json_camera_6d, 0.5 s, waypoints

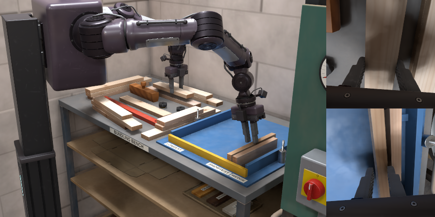R 310 107 1432, 18 97 17, 63 2 -77, 22. L 65 -93 2009, 1 93 36, 77 -24 60, 49. Base. Camera 685, -1 -93 -36
{"right": {"position": [0.310, 0.107, 1.432], "rotation": [0.754, -0.241, 0.611, 0.633, 0.018, -0.774], "gripper": 0.022}, "left": {"position": [0.065, -0.093, 2.009], "rotation": [-0.643, -0.266, 0.719, 0.766, -0.239, 0.597], "gripper": 0.049}, "base": [0.000, 0.000, 0.000]}

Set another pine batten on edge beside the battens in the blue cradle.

{"right": {"position": [0.289, 0.039, 1.436], "rotation": [0.753, -0.244, 0.611, 0.648, 0.116, -0.753], "gripper": 0.043}, "left": {"position": [0.061, -0.155, 1.945], "rotation": [-0.480, -0.304, 0.823, 0.872, -0.270, 0.408], "gripper": 0.040}, "base": [0.000, 0.000, -0.001]}
